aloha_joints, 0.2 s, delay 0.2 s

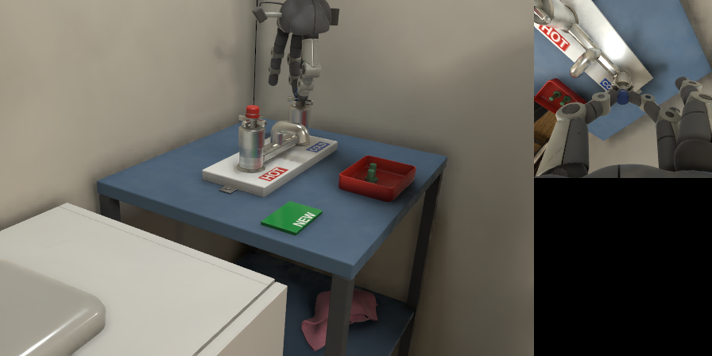R joints 0 42 -12 86 -6 62 3, 677 -94 135, 1 0 -100, 82 -57 1, 14, tips 0 -20 174, 30 94 176, 0 17 176, -30 98 175. Torso joints 789. Base. Camera 51 741 369, 59 -71 -38, -75 -66 4
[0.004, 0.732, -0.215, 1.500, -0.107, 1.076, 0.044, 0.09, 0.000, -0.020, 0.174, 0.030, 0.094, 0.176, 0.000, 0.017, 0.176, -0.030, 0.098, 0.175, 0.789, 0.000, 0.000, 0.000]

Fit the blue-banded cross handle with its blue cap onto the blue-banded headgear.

[0.004, 0.730, -0.216, 1.494, -0.113, 1.093, 0.039, 0.00, 0.000, -0.002, 0.168, 0.030, 0.084, 0.180, 0.000, -0.013, 0.164, -0.030, 0.089, 0.179, 0.789, 0.000, 0.000, 0.000]
